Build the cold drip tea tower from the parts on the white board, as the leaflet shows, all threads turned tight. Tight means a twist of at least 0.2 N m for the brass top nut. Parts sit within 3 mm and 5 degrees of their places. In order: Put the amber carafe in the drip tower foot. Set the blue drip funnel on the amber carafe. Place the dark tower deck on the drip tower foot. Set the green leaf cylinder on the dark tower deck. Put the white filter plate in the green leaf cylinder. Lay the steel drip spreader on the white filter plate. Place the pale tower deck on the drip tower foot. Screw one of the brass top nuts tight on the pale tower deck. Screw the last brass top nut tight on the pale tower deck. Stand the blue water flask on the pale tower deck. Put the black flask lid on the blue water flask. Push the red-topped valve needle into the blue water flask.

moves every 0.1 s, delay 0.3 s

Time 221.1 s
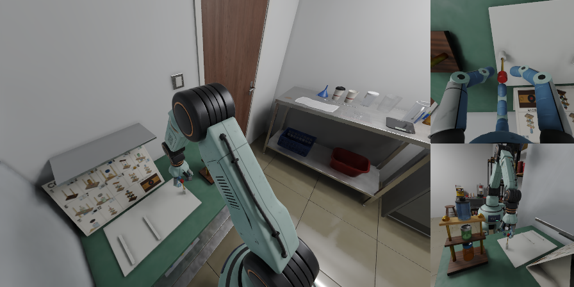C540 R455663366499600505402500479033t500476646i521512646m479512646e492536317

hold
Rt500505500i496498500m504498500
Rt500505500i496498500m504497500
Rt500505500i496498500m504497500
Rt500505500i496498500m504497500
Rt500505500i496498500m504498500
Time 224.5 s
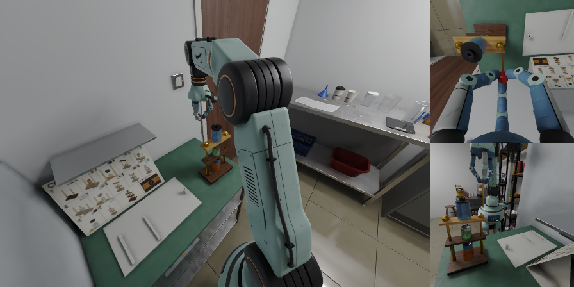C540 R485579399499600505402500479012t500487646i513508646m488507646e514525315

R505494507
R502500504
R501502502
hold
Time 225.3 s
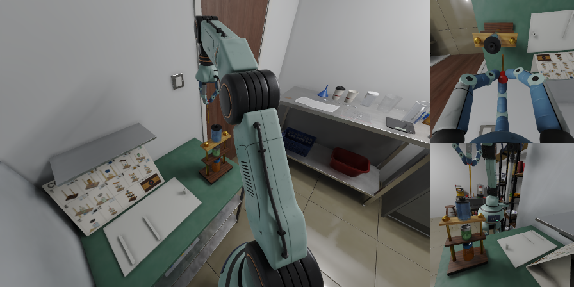C540 R492568406499600505402500479012t500487646i513508646m488507646e515531323

hold
R507501502
R514501504i482491490m516489490
R517501504
R517501504
R514501503
R511501503
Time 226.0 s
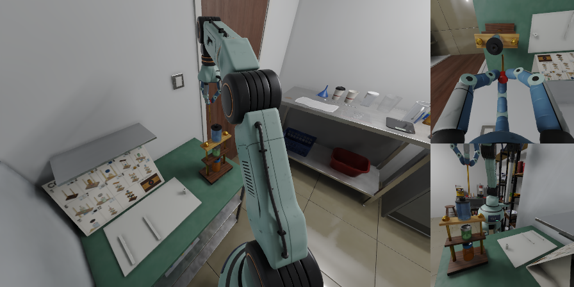C540 R495568407499600505402500479012t500487646i513508646m488507646e517530323

R507500502
R503501501
R501503500
R501506500
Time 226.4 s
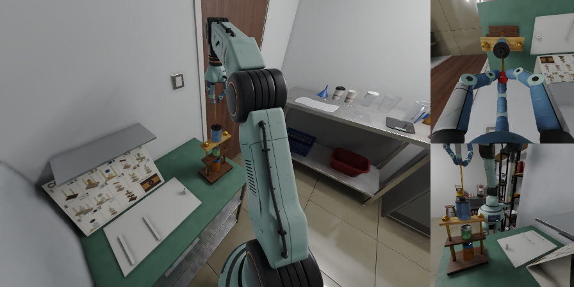C540 R501569408499600505402500479012t500487646i513508646m487507646e519530324

R500507500
R500507500
R500509500
R500512500
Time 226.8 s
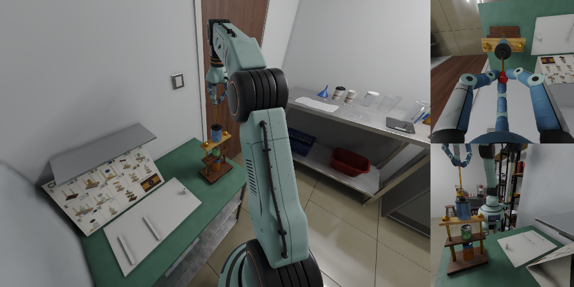C540 R502571408499600505402500479012t500487646i513508646m487507646e519530323

R500517500
R500521500
R501523501
R501524501
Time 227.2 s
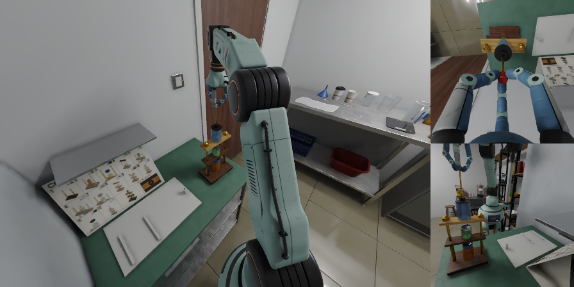C540 R502575408499600505402500479012t500487646i513508646m487507646e519528321

R501524501
R500523500t500514492i483490490m517490490
R500523500
R500522501
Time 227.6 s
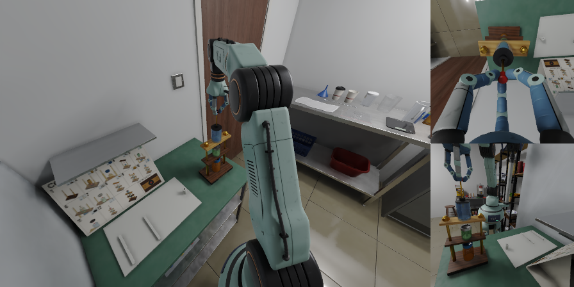C540 R502586409499600505402500479012t500487646i513508646m487506646e519528320

R501518501
R501513500
R501509500
R500505501501500500500
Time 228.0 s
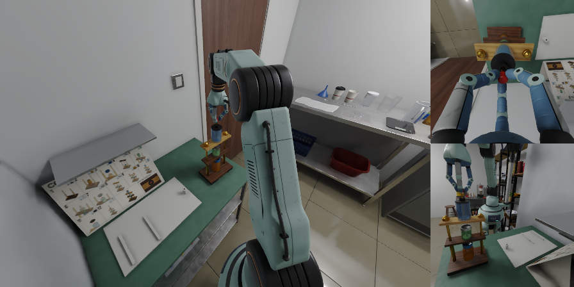C540 R502596409499600505402500479012t500487646i513508646m487507646e519528321

hold
R500501500
hold
hold
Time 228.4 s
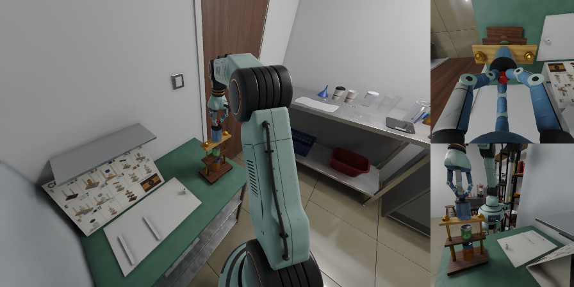C540 R502599409499600505402500479012t500487646i513508646m487507646e519528321

R500500500t500507496i491494495m509495495
Rt500501500i499500500m501500500
Rt500498500i502501500m498501500
Rt500496500i503502500m497502500
Rt500489500i509505500m491505500
Rt500477500i520511500m481511500
R500498500t500469500i527515500m473516500
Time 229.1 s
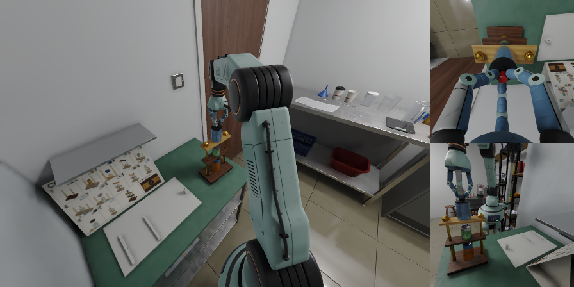C540 R502599409499600505402500479017t500485646i515509646m485508647e519528320

R500491499t500469500i527515500m472517500
R500483497
R501478488
R503477479
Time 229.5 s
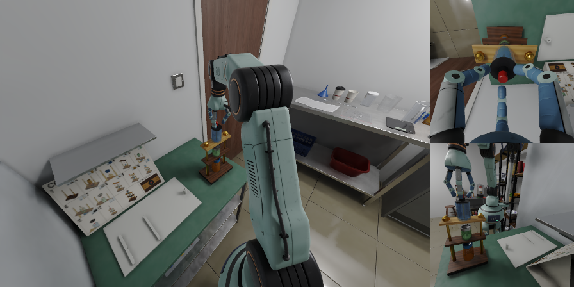C540 R502598409499600506402500479069t500457647i536521647m464520647e519527320

R504483467i502501500
R504491458499500500500
R504495454498500500500
R505496455497500500500
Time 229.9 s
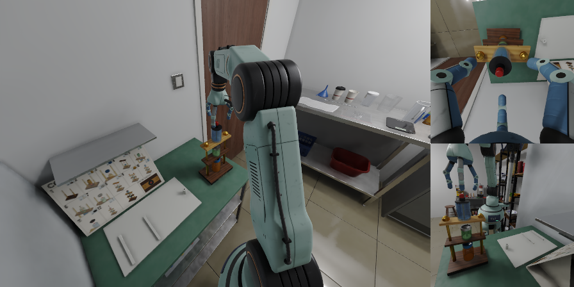C540 R503589402499600506402500479099t500442647i549528646m450529647e521522311

R505498459496500499500
R504500466496500499500
R502503479
R501506490
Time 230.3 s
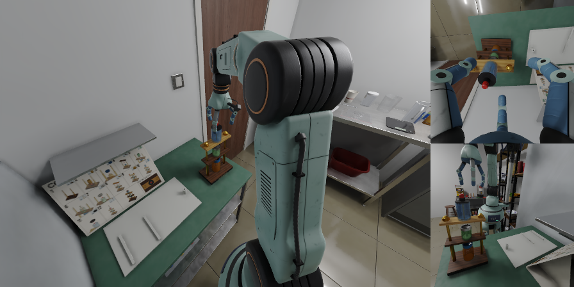C540 R505587382499600504402500479100t500442647i550529646m450529647e523514294

R500506497
R500504499
hold
hold
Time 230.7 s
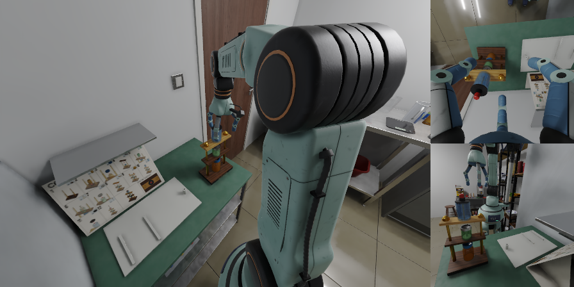C540 R505589374499600501402500479100t500442647i550529646m450529647e524513290

hold
hold
hold
hold
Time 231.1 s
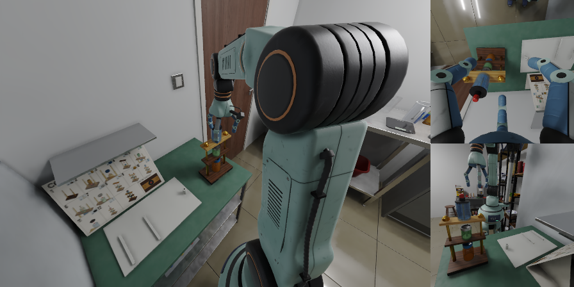C540 R505589374499600501402500479100t500442647i550529646m450529647e524513290

hold
hold
hold
hold
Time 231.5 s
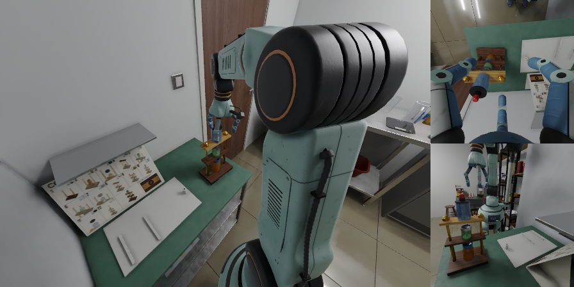C540 R505589374499600501402500479100t500442647i550529646m450529647e524513290

hold
hold
hold
hold
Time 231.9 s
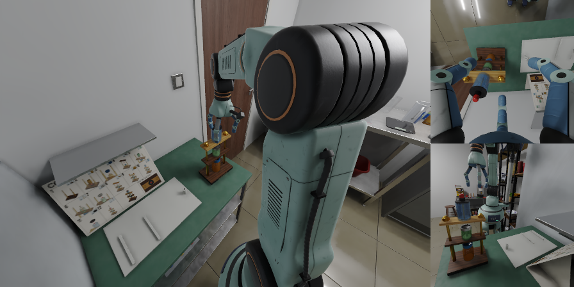C540 R505589374499600501402500479100t500442647i550529646m450529647e524513290

done
